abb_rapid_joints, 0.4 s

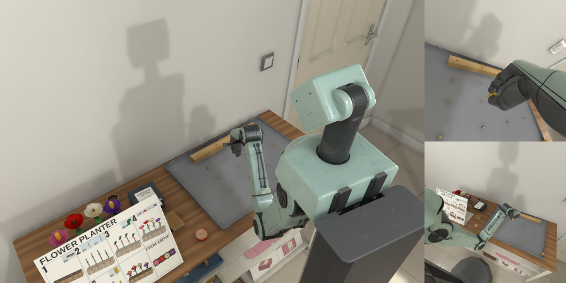R joints 12 17 116 -2 -93 2, 639 -113 136, 6 -3 -100, 96 -26 6, 7, tips 19 42 149, 31 66 150, 8 69 150, -13 49 73. Torso joints 635. Base. Camera -337 438 1215, 68 -30 -67, -41 -91 -1
MoveAbsJ [12.4,17.2,116.0,-2.3,-92.6,1.7], vmax, fine, tool0;
g_MoveTo 6.6;
Set_thumb [19.4,41.8,148.9];
Set_index [31.1,66.1,150.3];
Set_middle [8.3,69.0,150.3];
Set_ring [-13.3,49.4,73.3];
Set_torso [634.7];
Set_base [0.0,0.0,0.0];

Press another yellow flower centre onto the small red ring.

MoveAbsJ [0.9,17.6,123.0,-1.3,-100.1,0.9], vmax, fine, tool0;
g_MoveTo 0.0;
Set_thumb [20.3,47.1,147.6];
Set_index [30.9,63.2,149.5];
Set_middle [8.2,66.4,149.4];
Set_ring [-13.3,49.4,73.2];
